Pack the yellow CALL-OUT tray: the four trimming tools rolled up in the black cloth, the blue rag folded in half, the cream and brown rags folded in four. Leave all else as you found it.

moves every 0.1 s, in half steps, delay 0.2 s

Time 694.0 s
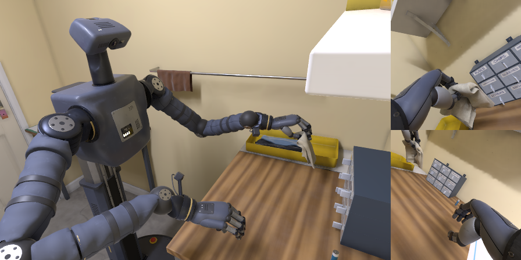C526 R518639369544590508589458484032t515524624i521570625m504570626r487570622l472572609e412596318 L600613446569570480433572519000t517456622i522443626m504445625r488450622l473448609e502629517

L546498548
L544498549
L544498549501500502500
L544502550
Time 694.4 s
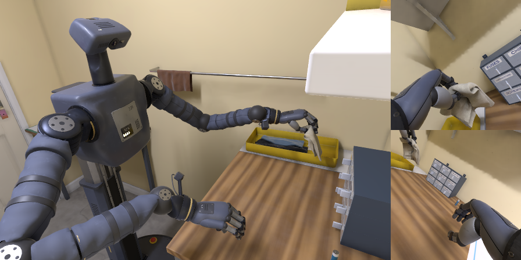C526 R518639369544590508589458484032t515524624i521570625m504570626r487570622l472572609e412596318 L611613456568570481432571519000t517456622i522443626m504445625r488450622l473448609e505624521

L545504552
L545506552
L542504549501502502500
L534508543
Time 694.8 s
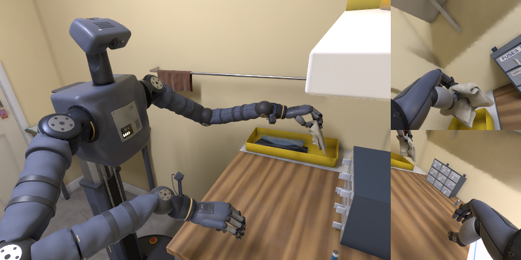C526 R518639369544590508589458484032t515524624i521570625m504570626r487570622l472572609e412596318 L620613468568571481431570519000t517456622i522443626m504445625r488450622l473448609e508618526

L528508536
L524514527500504500500
L518518522500506500500
L513524519500506500500
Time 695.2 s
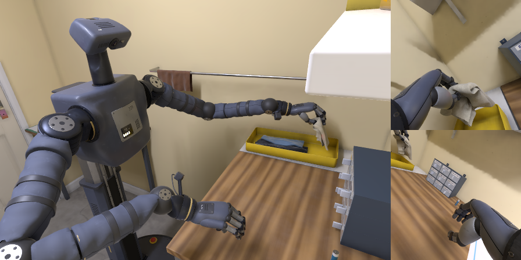C526 R518639369544590508589458484032t515524624i521570625m504570626r487570622l472572609e412596318 L628615477567572481431570520000t517456622i522443626m504445625r488450622l473448609e511612530

L510528514500506500500
L506516507
L501504502
hold
